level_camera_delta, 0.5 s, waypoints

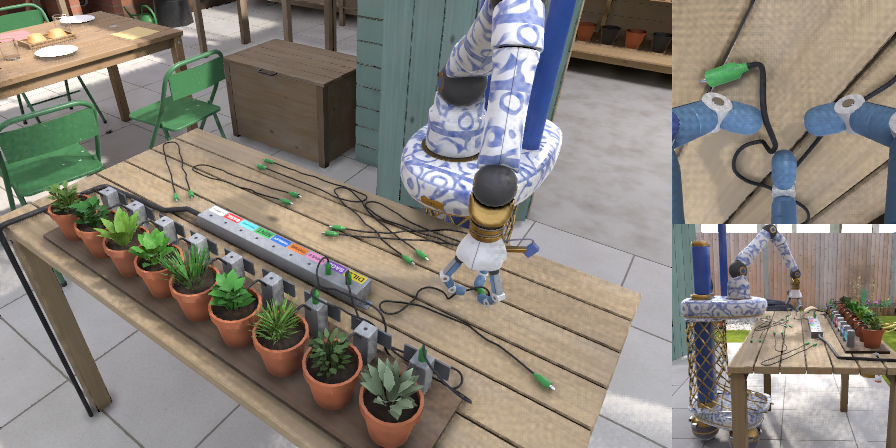R 265 696 726, 0 100 -1, -55 0 -83, 32, tips 0 -24 133, 20 12 132, -21 12 133. Base. Camera 736, -1 58 81, 100 1 0

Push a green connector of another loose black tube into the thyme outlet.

R563503496500570500501t500500500i500500500m500500500
